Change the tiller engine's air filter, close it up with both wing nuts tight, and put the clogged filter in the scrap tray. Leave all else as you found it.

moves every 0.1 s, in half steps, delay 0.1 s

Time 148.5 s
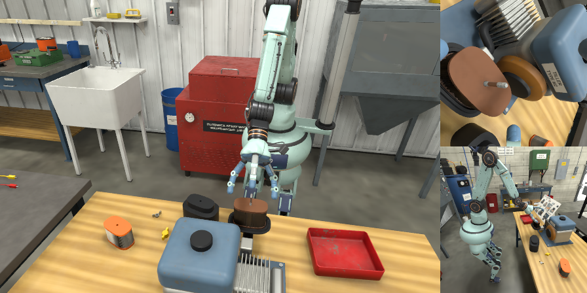C531 R524627401486562423409461485134t500425647i565537647m435537647e550514490

R499532490
R498528492
R499520494
hold
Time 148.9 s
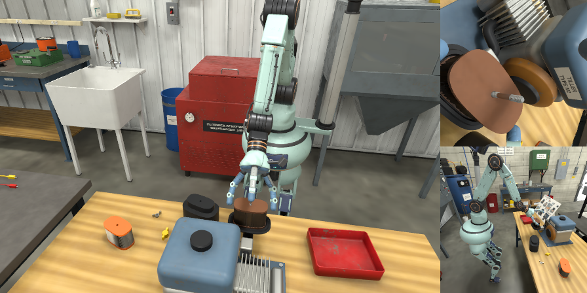C531 R524635399486562423409461485134t500425647i565537647m435537647e547518483

hold
Rt500506500i496498500m504497500
Rt500512500i491495500m510494500
hold
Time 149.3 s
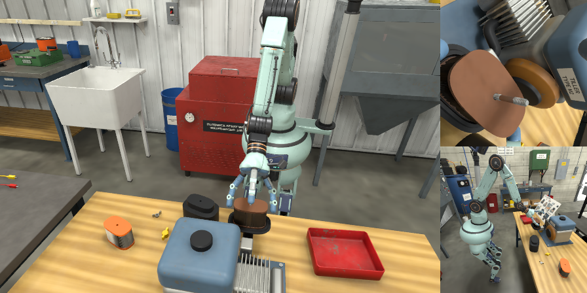C531 R524636398486562423409461485132t500426647i564537647m436537647e547519482

Rt500508499i492495499m509495499
Rt500501500i491495499m504498500
Rt500492500i491495500m499501500
Ri490494500
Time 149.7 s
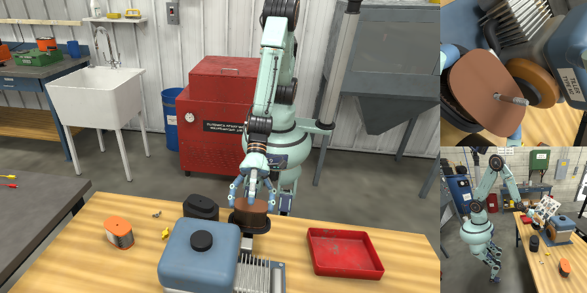C531 R524636398486562423409461485111t500436646i553530647m445533646e547519482

Ri489494500
Rt500507500i498499500m505496500
Rt500515501i494497500m512492501
Rt500515500i497498500m502498500
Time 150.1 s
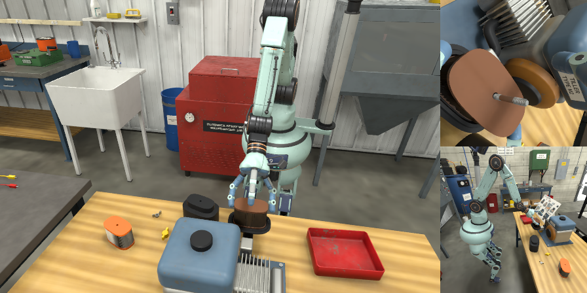C531 R524636398486562423409461485107t500430647i542524647m444533647e547519482

Rt500505500i499499500m501499500
Rt500505500i495497499m507493501
Rt500507500i490494498m516488501
Rt500511500i487493497m519487500
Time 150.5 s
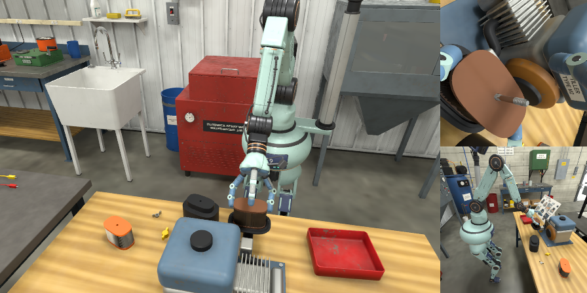C531 R524636398486562423409461485100t500438647i540523647m444534646e547519482

Rm517488500
Rt500516500i491495498m518485499
Rt500516500i495497499m516484499
Ri497498500m515483499
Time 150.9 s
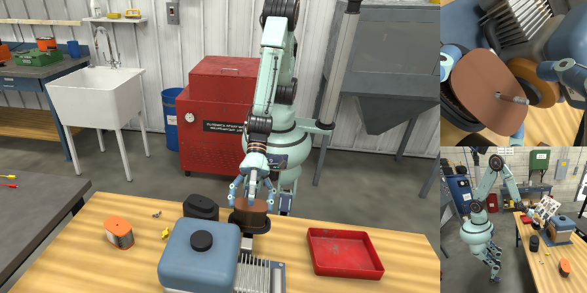C531 R524636399486562423409461485088t500438646i527516644m449534647e547519482

R498496499
R499482497
R499466497
R501446498m514482499
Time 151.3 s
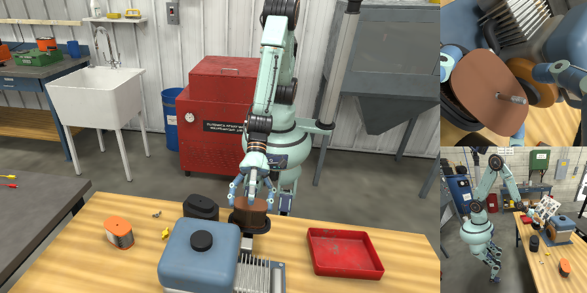C531 R524634398486562423409461485085t500438646i524514644m449535646e547518483

R499432497
R499420497
R499416497
R500412500
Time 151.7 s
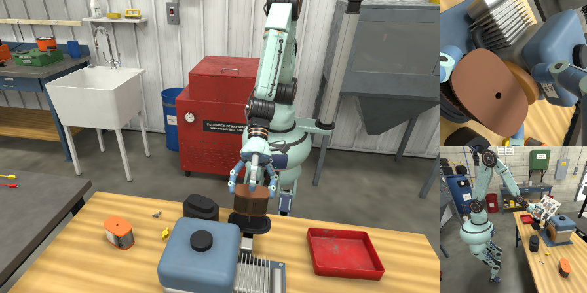C531 R524620398486562423409461485085t500439646i524514644m448534646e552512494

R500416500m514481499
R499450502
R498484499
hold
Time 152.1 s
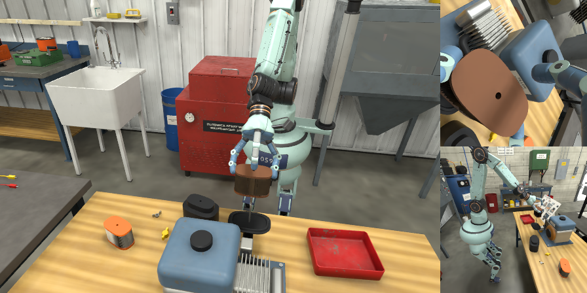C531 R524604399486562423409461485085t500438646i524514644m448534646e557507505

hold
hold
hold
R502500501
